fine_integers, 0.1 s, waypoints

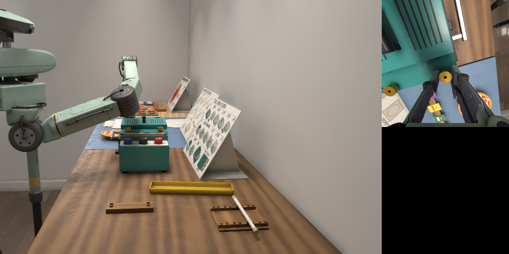R 351 502 175, 0 0 -100, -98 -19 0, 24. Base. Camera 1209 -1003 473, -34 92 -20, 94 35 2
35074,50242,17474,24247,-19925,7,2413,0,0,0

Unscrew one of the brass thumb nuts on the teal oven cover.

35058,50318,17621,24772,-19261,2,1951,18,20,-4
